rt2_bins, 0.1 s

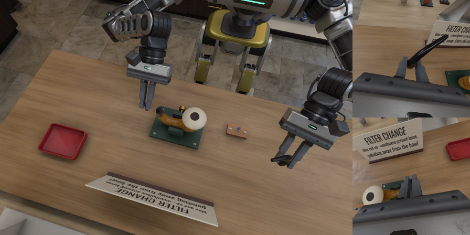R 518 -226 159, 68 1 -74, 1 -100 0, 7. L 572 164 158, 71 -18 -68, -24 -97 0, 22. Camera 763 -70 679, -40 -11 -91, -27 96 1

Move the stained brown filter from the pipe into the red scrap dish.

0 136 113 124 128 127 122 242 128 128 128 128 128 128 254
